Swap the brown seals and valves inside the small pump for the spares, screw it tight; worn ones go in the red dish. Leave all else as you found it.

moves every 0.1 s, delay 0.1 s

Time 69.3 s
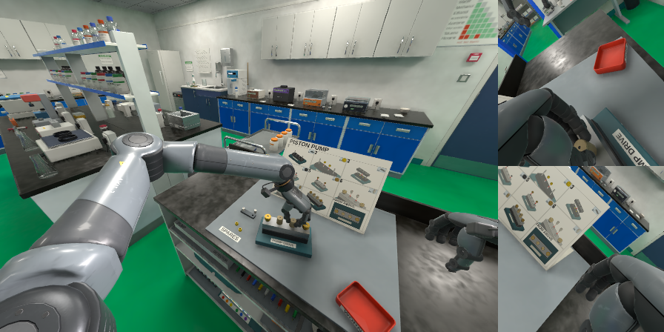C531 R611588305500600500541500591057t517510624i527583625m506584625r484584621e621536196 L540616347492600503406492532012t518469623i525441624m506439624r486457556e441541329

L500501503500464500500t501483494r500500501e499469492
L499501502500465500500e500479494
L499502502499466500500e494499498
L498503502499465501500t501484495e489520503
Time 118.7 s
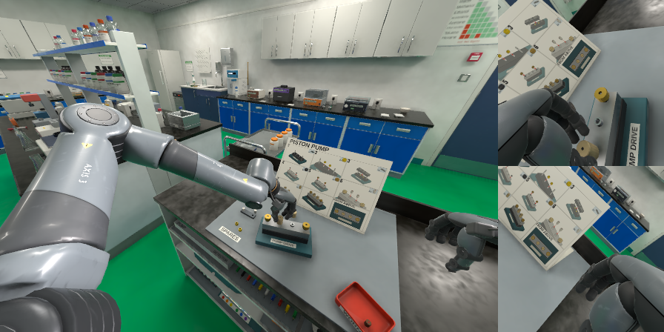C531 R611588305500600500541500591057t517510624i527583625m506584625r484584621e621536196 L529614350491600497408490462027t517475624i525432624m506431625r487459567e431525322

L499501500500533500500e495528508
L498501499500534500500e494536509
L498501499500540501500e504537511
L498500499500547501500
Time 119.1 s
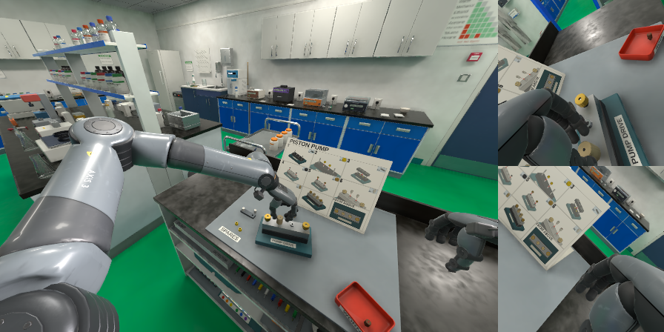C531 R611588305500600500541500591057t517510624i527583625m506584625r484584621e621536196 L529614350491600502401491512027t517475624i525432624m506431625r487459567e430534325

L499500499500552501500
L499501499500554501500
L499501499500556501500e542515509
L498501500500556501500
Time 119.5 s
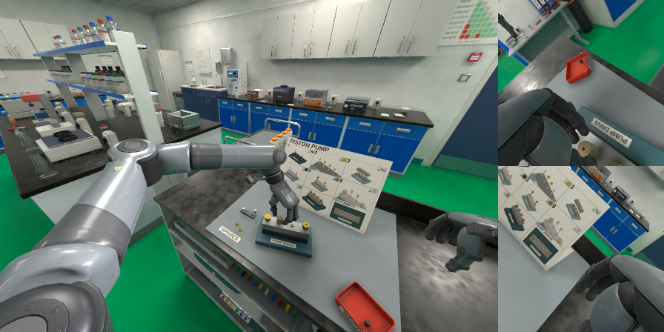C531 R611588305500600500541500591057t517510624i527583625m506584625r484584621e621536196 L529614350494600507436491576027t517475624i525432624m506431625r487459567e440546330

L498501501501555501500e542502502
L498503502501556501500e541498499
L499503502502556501500t500496500i500504500m500506499
L498504502502555501500e528501498
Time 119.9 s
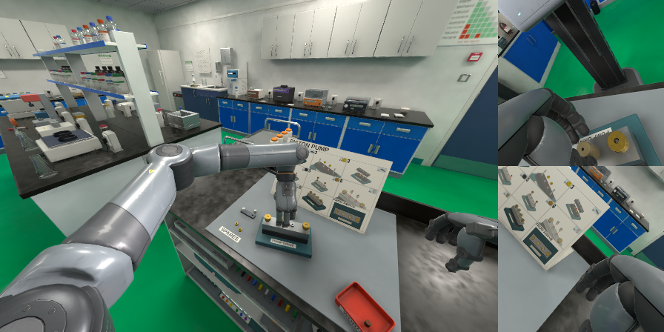C531 R611588305500600500541500591057t517510624i527583625m506584625r484584621e621536196 L528614351502600508514492599027t517475624i525432624m506431625r487459567e458548331

L498502503502550501500t500501500i500504500m500506500e519499498
L499501502502540501500i500504500m500504500
L499500501502526501500i500504500m500505500
L499500501501512501500i500504500m500505500
